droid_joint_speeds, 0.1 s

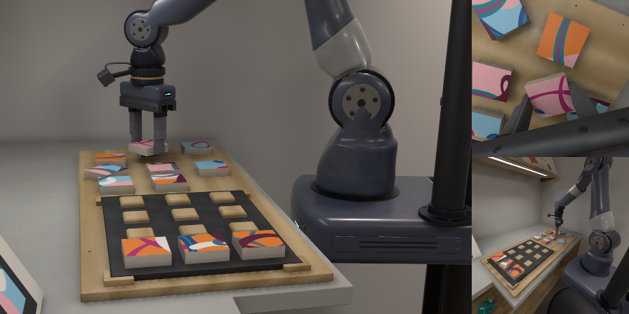R joints 12 29 98 0 54 -59, 453 -80 48, 0 0 -100, 74 -67 0, 54. Torso joints 426. Camera 323 1143 338, -3 -97 -25, -100 3 2

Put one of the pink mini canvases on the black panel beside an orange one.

[-0.26, -0.20, 0.00, 0.00, 0.19, 0.44, 0.59, 0.000]
